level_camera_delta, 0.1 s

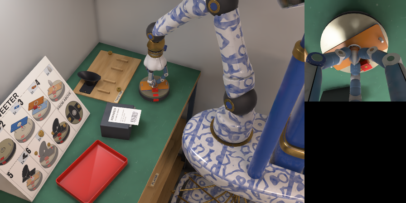R 25 1060 1086, 0 100 -1, 58 -1 -81, 16, tips 0 -17 147, 13 7 146, -14 8 146. Base. Camera 1946, 1 74 67, 100 -1 0

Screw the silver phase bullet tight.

R500499499500525500485t500512495i489493494m512492493 B500500500
